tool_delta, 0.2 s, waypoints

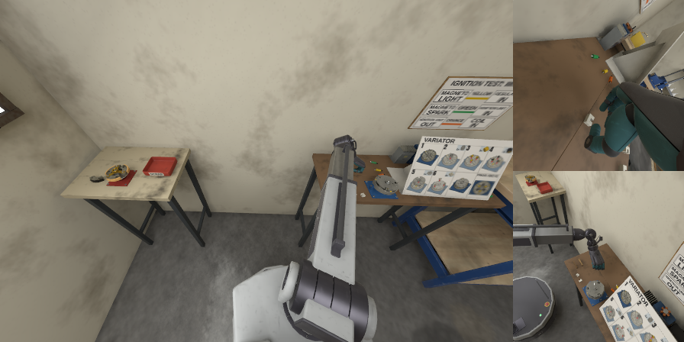R 531 733 624, 2 98 -21, 100 0 8, 12, tips 17 26 104, 17 70 105, 7 36 87, -9 31 79, -18 32 70. Base. Camera 760, 0 75 66, 100 0 0

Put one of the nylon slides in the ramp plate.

R502500509500500500501t500500500i500500500m500500500r500500500l501501500 B500501500
